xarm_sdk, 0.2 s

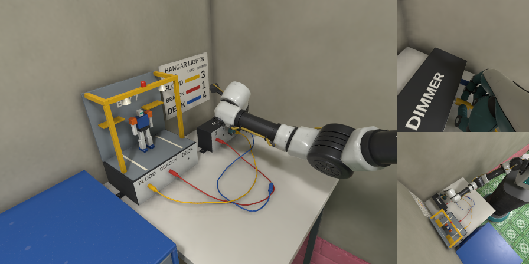R 485 -670 36, 30 -4 -95, -44 -89 -10, 0, tips 17 35 106, 19 56 108, 6 45 63, -10 43 56, -22 42 51. Base. Camera 326 123 497, 31 -82 -48, -94 -32 -7
arm.set_servo_cartesian([485.2, -670.4, 36.2, -174.1, -16.5, -28.1])
arm.set_gripper_position(4)
arm.move_thumb(16.7, 35.1, 106.0)
arm.move_index(19.2, 55.7, 108.4)
arm.move_middle(6.2, 45.3, 62.5)
arm.move_ring(-10.0, 43.1, 55.8)
arm.move_little(-21.9, 41.7, 50.7)
base.move(0.0, 0.0, 0.0)

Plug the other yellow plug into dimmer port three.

arm.set_servo_cartesian([487.1, -669.7, 35.9, -174.0, -16.5, -27.9])
arm.set_gripper_position(0)
arm.move_thumb(19.7, 53.1, 96.0)
arm.move_index(22.2, 38.7, 96.4)
arm.move_middle(6.2, 44.5, 63.2)
arm.move_ring(-10.1, 43.3, 55.7)
arm.move_little(-21.4, 41.4, 50.9)
